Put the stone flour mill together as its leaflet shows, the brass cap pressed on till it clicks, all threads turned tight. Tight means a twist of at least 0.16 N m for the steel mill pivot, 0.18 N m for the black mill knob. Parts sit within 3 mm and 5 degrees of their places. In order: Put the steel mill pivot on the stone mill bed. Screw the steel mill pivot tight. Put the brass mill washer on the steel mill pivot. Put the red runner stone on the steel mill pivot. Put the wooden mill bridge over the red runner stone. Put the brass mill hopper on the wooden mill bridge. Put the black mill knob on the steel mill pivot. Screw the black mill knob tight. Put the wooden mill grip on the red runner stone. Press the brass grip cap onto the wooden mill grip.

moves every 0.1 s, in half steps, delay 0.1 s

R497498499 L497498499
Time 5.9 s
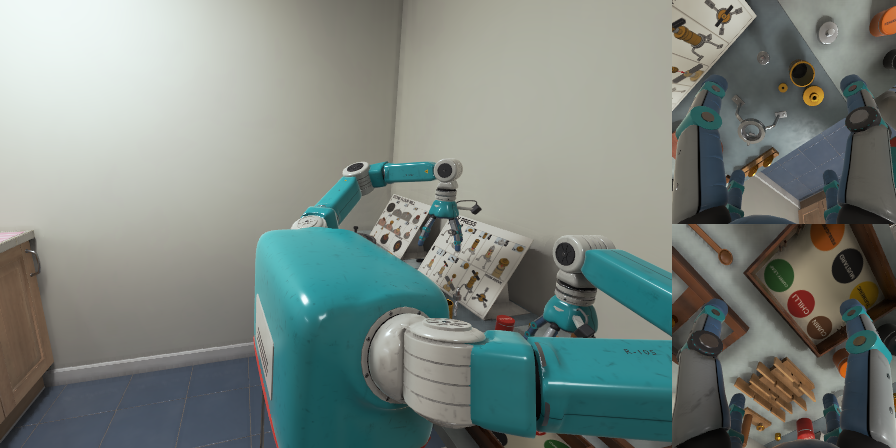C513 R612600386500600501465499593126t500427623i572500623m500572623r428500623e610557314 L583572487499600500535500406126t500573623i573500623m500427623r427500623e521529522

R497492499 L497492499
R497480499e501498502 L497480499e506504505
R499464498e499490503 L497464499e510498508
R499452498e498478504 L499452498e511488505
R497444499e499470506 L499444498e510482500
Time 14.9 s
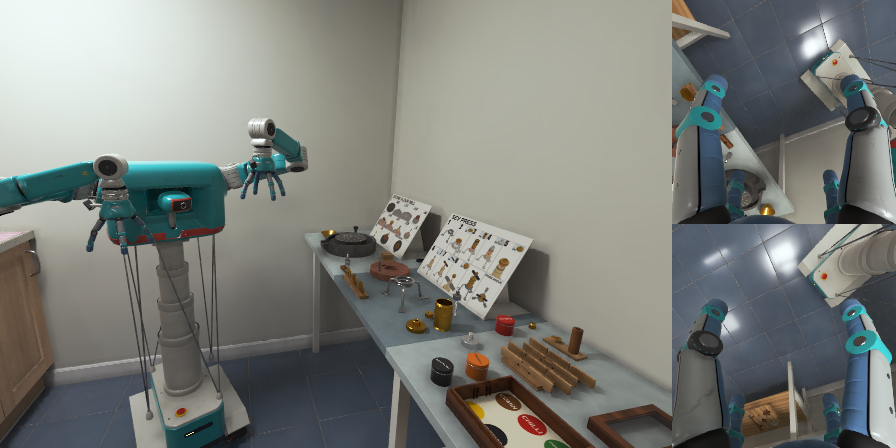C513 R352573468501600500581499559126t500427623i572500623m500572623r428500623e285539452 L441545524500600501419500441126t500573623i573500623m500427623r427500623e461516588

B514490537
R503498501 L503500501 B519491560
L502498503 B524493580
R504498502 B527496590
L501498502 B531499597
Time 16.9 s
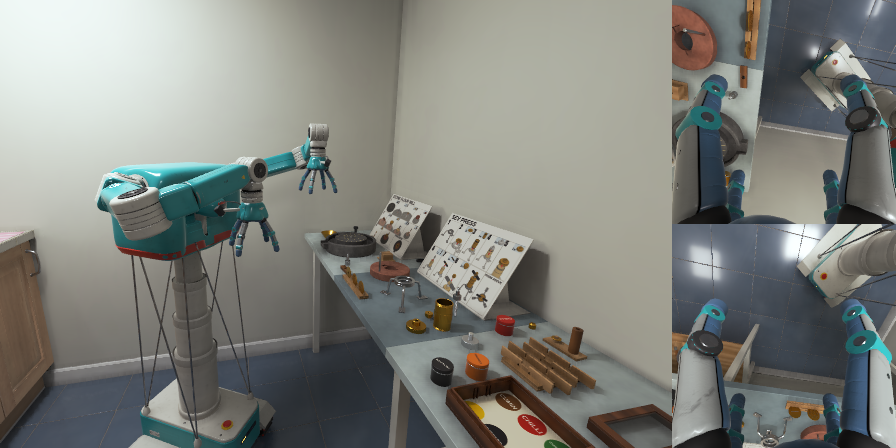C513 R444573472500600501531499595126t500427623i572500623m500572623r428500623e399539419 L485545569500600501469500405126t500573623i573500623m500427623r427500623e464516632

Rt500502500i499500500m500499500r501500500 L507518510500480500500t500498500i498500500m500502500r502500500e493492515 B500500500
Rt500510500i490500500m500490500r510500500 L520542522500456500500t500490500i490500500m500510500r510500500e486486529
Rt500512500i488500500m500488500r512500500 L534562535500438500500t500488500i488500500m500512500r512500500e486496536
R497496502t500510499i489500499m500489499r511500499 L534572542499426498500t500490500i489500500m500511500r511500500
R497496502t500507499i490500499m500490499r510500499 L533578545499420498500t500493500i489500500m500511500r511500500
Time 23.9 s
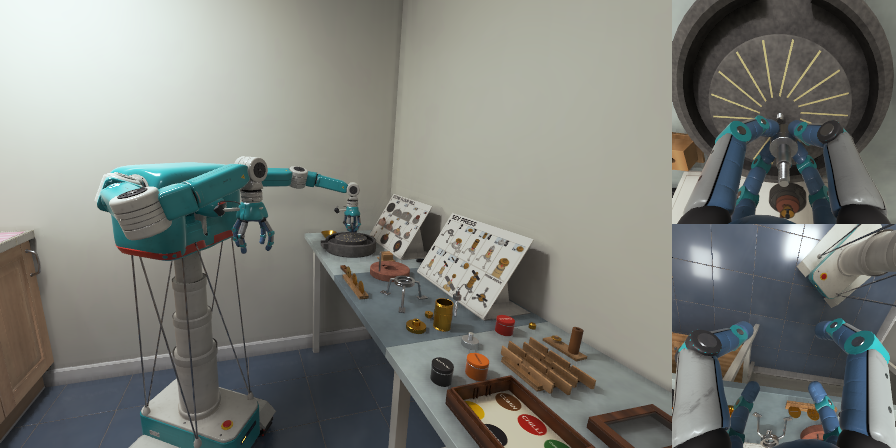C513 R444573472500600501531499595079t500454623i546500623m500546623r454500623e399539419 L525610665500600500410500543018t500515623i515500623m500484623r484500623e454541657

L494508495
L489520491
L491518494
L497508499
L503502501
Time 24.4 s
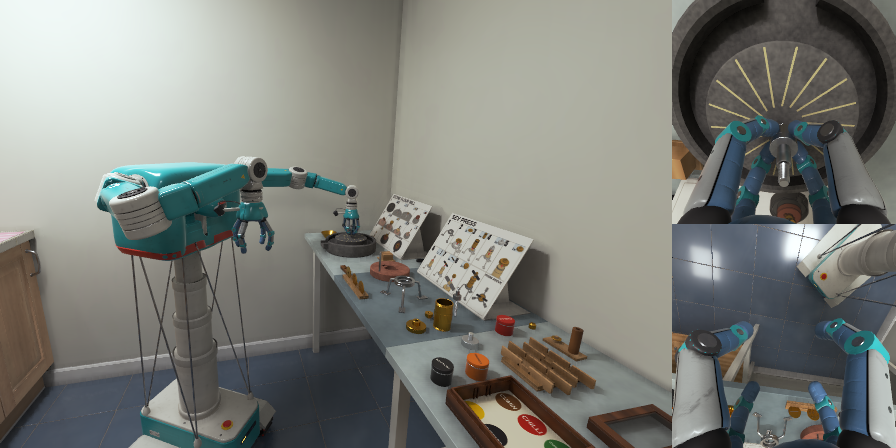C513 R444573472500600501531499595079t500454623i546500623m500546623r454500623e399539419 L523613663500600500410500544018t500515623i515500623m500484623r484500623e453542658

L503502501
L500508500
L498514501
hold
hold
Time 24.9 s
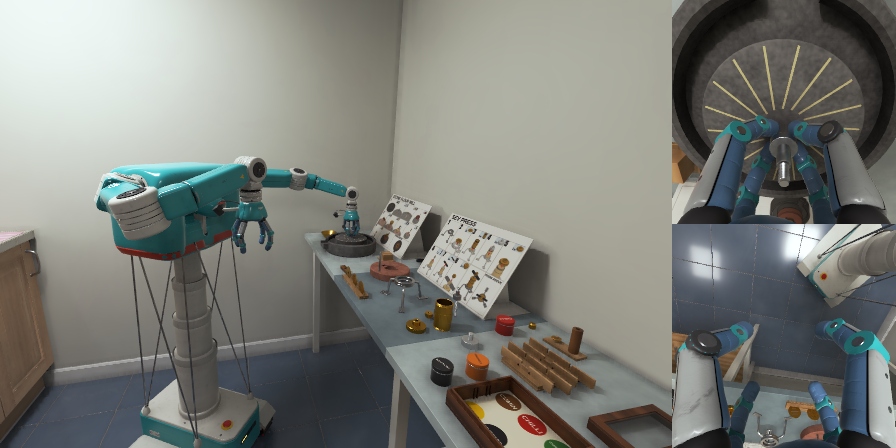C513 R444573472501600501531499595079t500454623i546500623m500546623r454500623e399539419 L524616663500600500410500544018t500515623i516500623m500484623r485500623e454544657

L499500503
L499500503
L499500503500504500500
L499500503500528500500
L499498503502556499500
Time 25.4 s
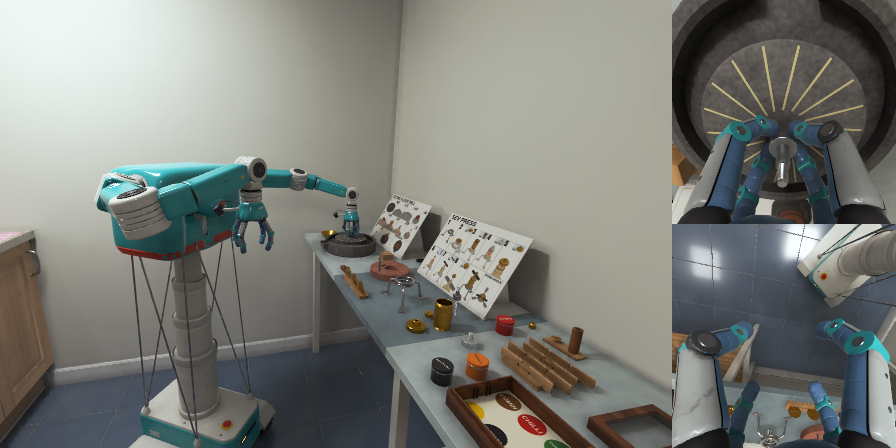C513 R444573472501600501531499595079t500454623i546500623m500546623r454500623e399539419 L524616663500600500412500547018t500515623i516500623m500484623r485500623e454544657

L499498503502584499500
L499498503500604500500r515500492
L499500503500612500500
L498500501502614499500
L498498501502614499500
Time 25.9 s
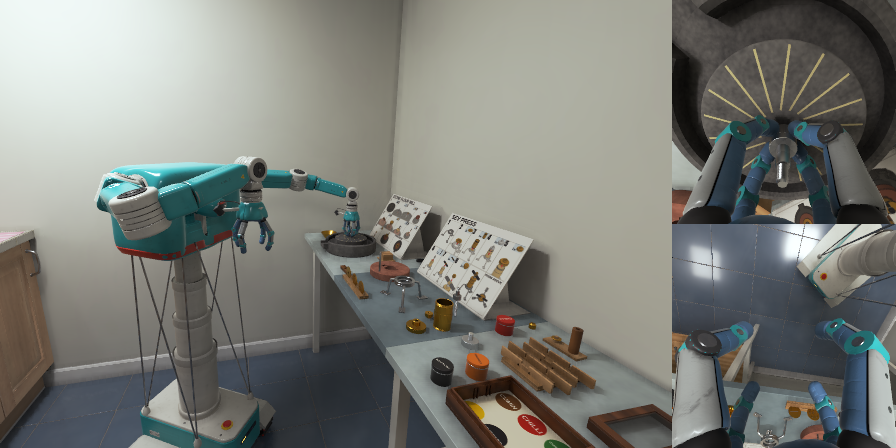C513 R444573472500600501531499595079t500454623i546500623m500546623r454500623e399539419 L524616663500600500479500598018t500515623i516500623m500484623r484500623e454545657

L498498501500614500500
L498500501500614500500
L498500501501612497500
L498498501501612497500
L497498502500614500500
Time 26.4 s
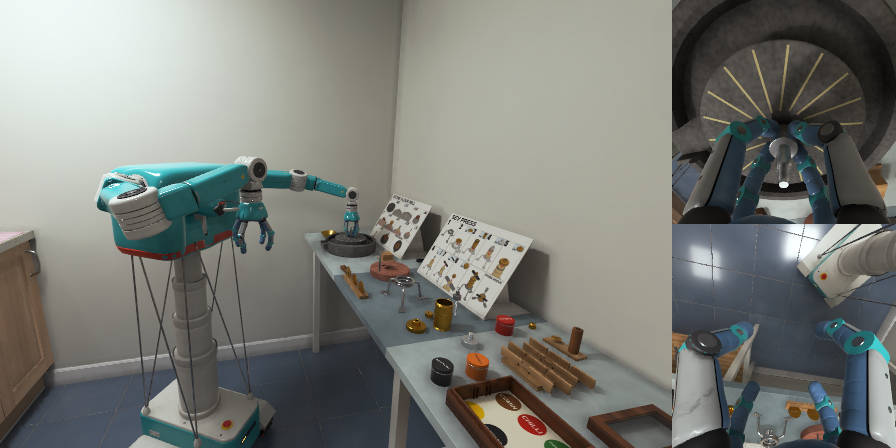C513 R444573472500600501531499595079t500454623i546500623m500546623r454500623e399539419 L524616663500600500575500566018t500515623i515500623m500484623r484500623e454545657

L497500502500614500500
L497500502502614499500
L497498502502614499500
L497500502500614500500
L497500502500614500500
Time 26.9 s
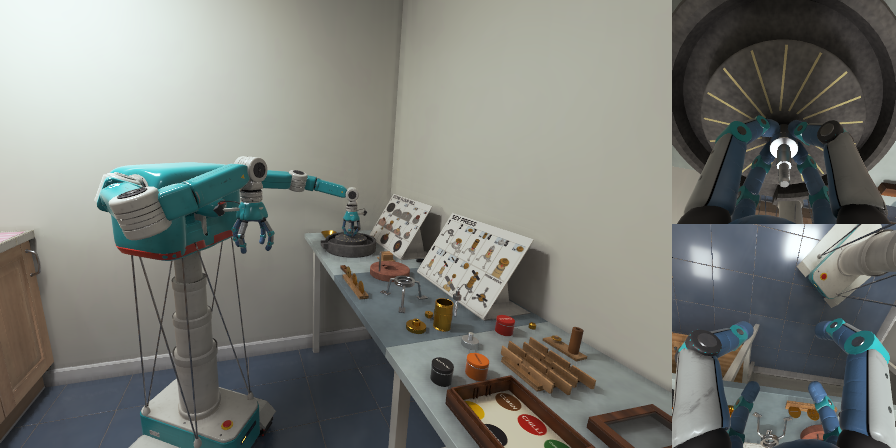C513 R444573472500600501531499595079t500454623i546500623m500546623r454500623e399539419 L524616663500600500594500466018t500515623i515500623m500484623r484500623e454546658

L497500502502614499500
L498500504502614499500
L498500504500612500500
L498500504500614500500
L498500504502614499500
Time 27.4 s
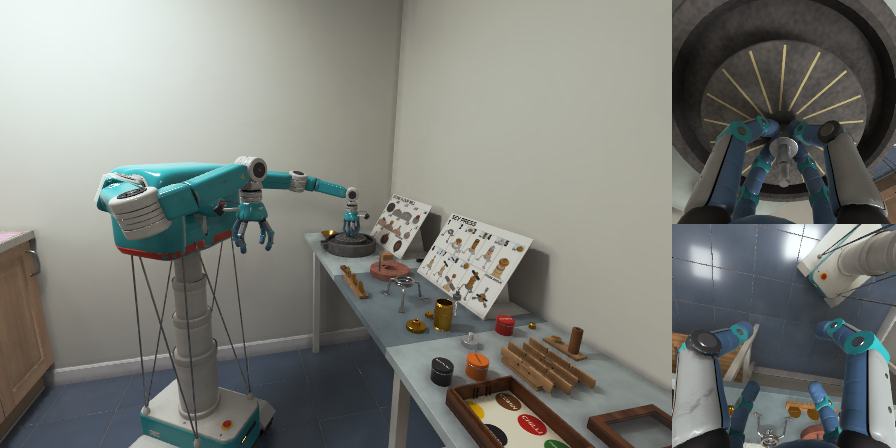C513 R444573472500600501531499595079t500454623i546500623m500546623r454500623e399539419 L524616663500600500517500401018t500515623i515500623m500484623r484500623e454547658

L498500504502614499500
L498500504502614499500
L498498504500612500500
L498496504500610500500
L498494504502594499500
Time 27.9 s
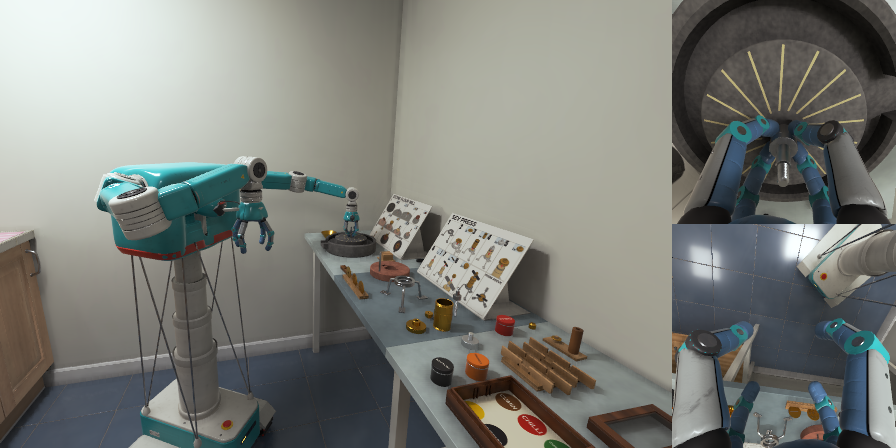C513 R444573472500600501531499595079t500454623i546500623m500546623r454500623e399539419 L524616663500600500422500438018t500515623i516500623m500484623r484500623e453547658

L498492504502572499500
L498492504500542500500
Li483501491r515501493
hold
hold
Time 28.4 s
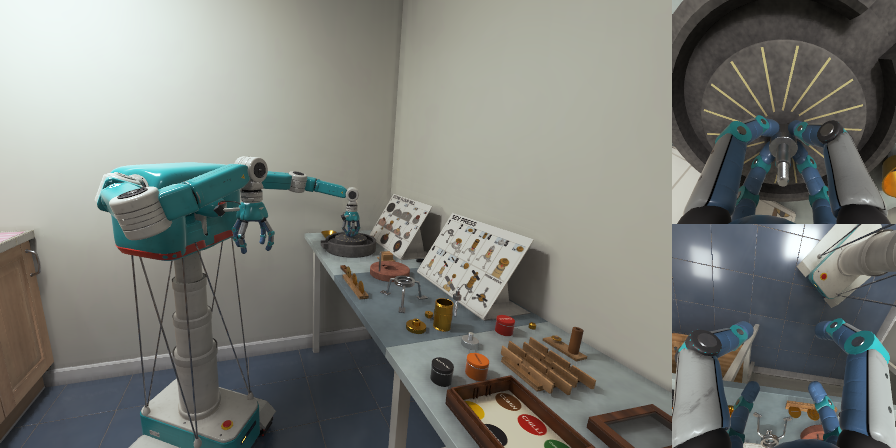C513 R444573472500600501531499595079t500454623i546500623m500546623r454500623e399539419 L524616663499600500402499478018t500515623i516500623m500484623r484500623e453547658

L499492503t500494497i491500496m500509496r508500497
L498492501500502500500t500501500i499500500m500501500r500500499
Lt500501500i501500500m500499500r499500500
L498494501501496497500t500502500i502500500m500498500r497500500
L498496501501470497500t500503499i503500499m500497499r497500499
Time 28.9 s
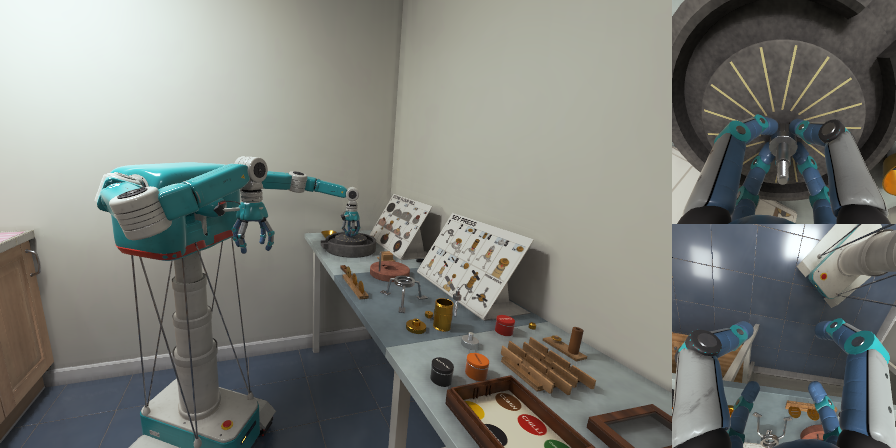C513 R444573472500600501531499595079t500454623i546500623m500546623r454500623e399539419 L524615663499600500402499479022t500517624i518500624m500482624r483500623e453547658

L498496501500438500500t500508499i507500499m500493499r493500499e502492499
L499496498498410501500t500507500i507500499m500494500r494500500
L499496498498392501500i505500500
R498496501 L499498498498386501500
L498498501500384500500
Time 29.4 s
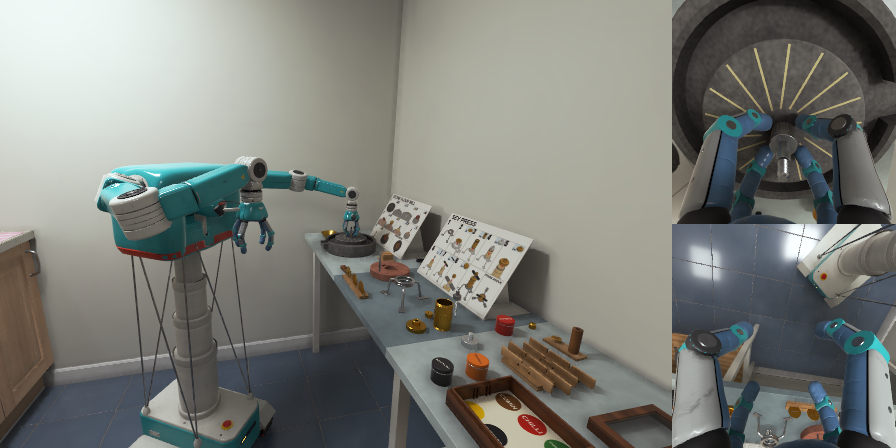C513 R444573472500600501531499595079t500454623i546500623m500546623r454500623e399539419 L524615663500600500442500419035t500524623i525500623m500476623r476500623e453546658

L498496501500384500500
L498496501500384500500
L499498498500382500500
L499498498500384500500
L500496500498384501500
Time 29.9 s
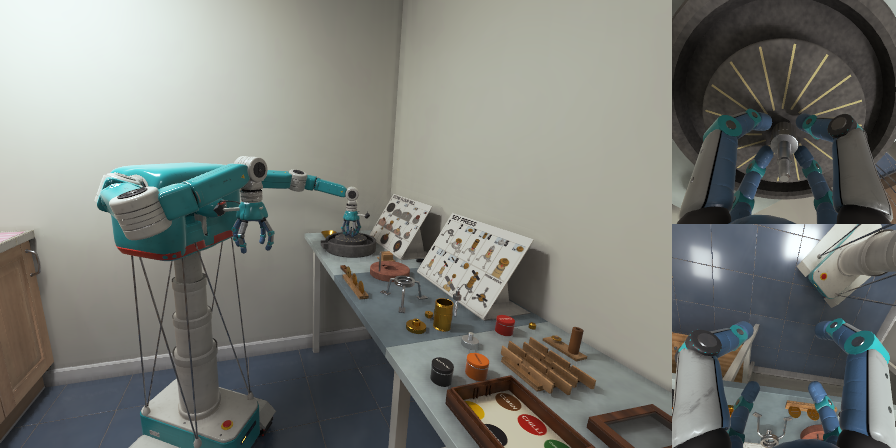C513 R444573472500600501531499595079t500454623i546500623m500546623r454500623e399539419 L524615663500600500546500411036t500525623i525500623m500475623r476500623e453546658

L498496501498384501500
L497498499500384500500
L498498501500384500500
L498496501500384500500
L497496499498382501500
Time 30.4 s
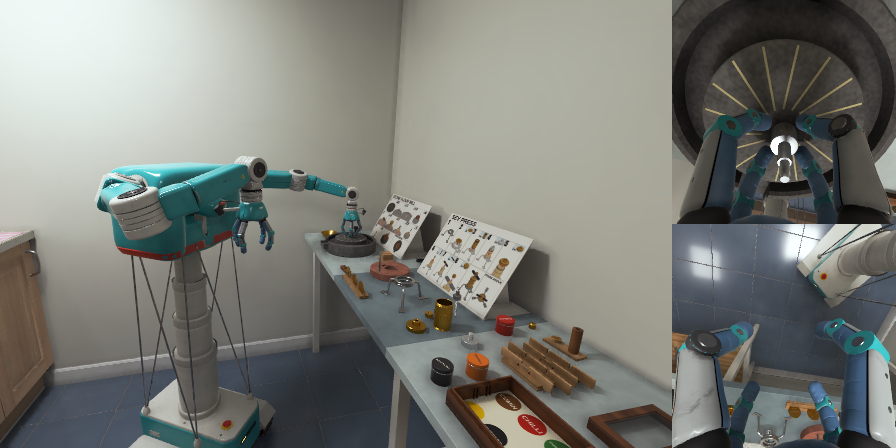C513 R444573472500600501531499595079t500454623i546500623m500546623r454500623e399539419 L524615663500600500600500499036t500525623i525500623m500475623r476500623e454545658

L498496501498384501500
L498496501500384500500
L499498498500384500500
L498498501500384500500
L498496501498384501500
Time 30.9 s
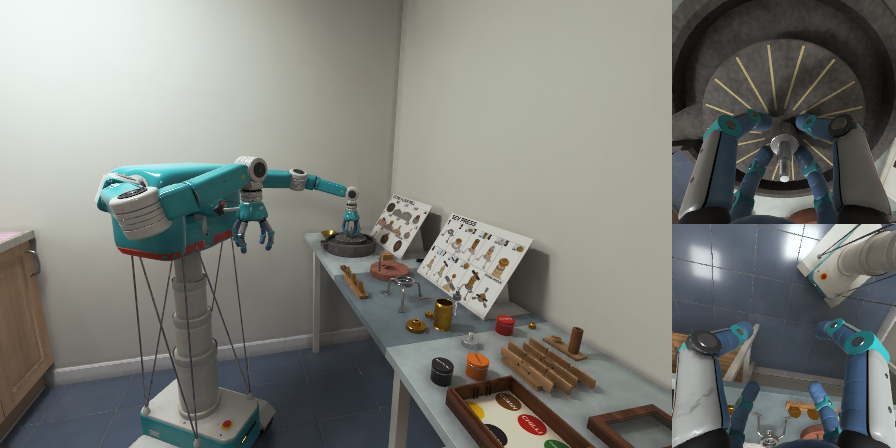C513 R444573472500600501531499595079t500454623i546500623m500546623r454500623e399539419 L524615663500600500547500588036t500525623i525500623m500475623r476500623e454545658

L498496501498384501500
L498496501498384501500
L499498498500384500500e505490497
L498498501500384500500
L498496501498388501500
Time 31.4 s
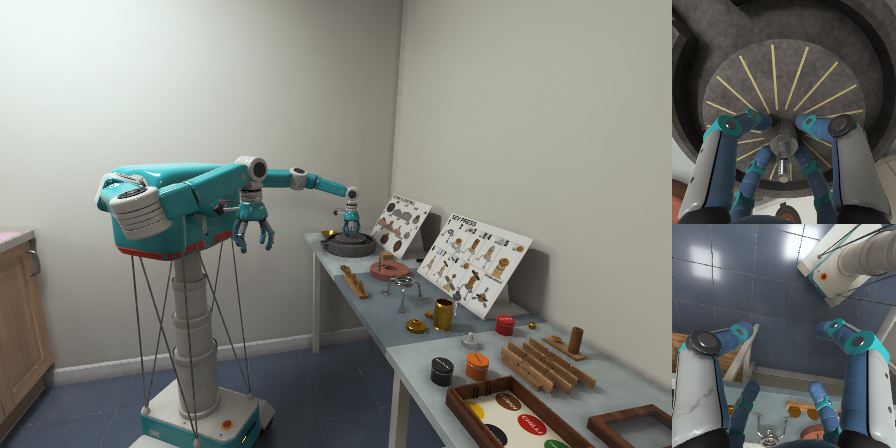C513 R444572472500600501531499595079t500454623i546500623m500546623r454500623e399539419 L524615663500600500443500583036t500525623i525500623m500475623r476500623e454544658

L498496501498402501500
L499498498500426500500t500496500i496500500m500505500r503500500
L497498499500460500500t500489500i489500500m500511500r510500500
Lt500494498i492500498m500508497r507500498
Lt500498500i498500500m500503500r502500500
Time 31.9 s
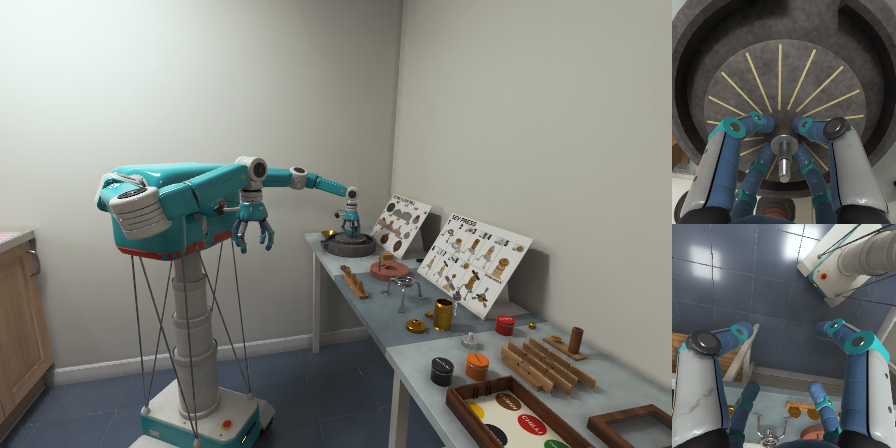C513 R444573472500600501531499595079t500454623i546500623m500546623r454500623e399539419 L524615663500600500405500530024t500518623i519500623m500481624r481500623e454543657

L498496501500508500500t500498499i498500499m500503499r502500499
L498496501500530500500t500490496i487500494m500514494r513500494
L498496501500556500500t500483491i477500487m500524486r523500487
L498496501500584500500t500480489i473500483m500528482r526500484
L498496501502604499500
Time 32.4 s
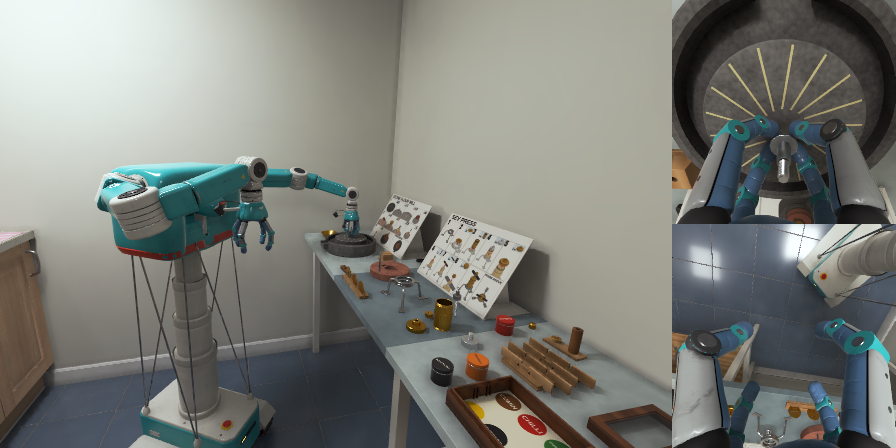C513 R444573472500600501531499595079t500454623i546500623m500546623r454500623e399539419 L524615663499600500418500557018t500516622i516500622m500484622r484500622e454543657

L498494501501612497500t500482490i475500484
L498494501499616498500
L498494501502616499500
L497494499502618499500
L497494499500616500500
